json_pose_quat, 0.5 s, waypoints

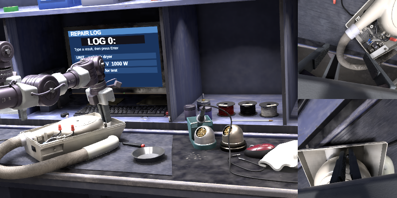R 754 -322 982, 15 -7 -99, -41 -91 0, 11. L 508 -79 1078, 0 0 -100, 0 -100 0, 104. Camera -829 -1184 1507, 89 38 -24, 37 -92 -10
{"right": {"position": [0.754, -0.322, 0.982], "rotation": [0.016, 0.975, -0.207, 0.082], "gripper": 0.011}, "left": {"position": [0.508, -0.079, 1.078], "rotation": [0.001, -1.000, 0.000, 0.001], "gripper": 0.104}}

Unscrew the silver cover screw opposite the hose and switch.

{"right": {"position": [0.749, -0.325, 0.982], "rotation": [0.060, 0.832, -0.539, 0.113]}}
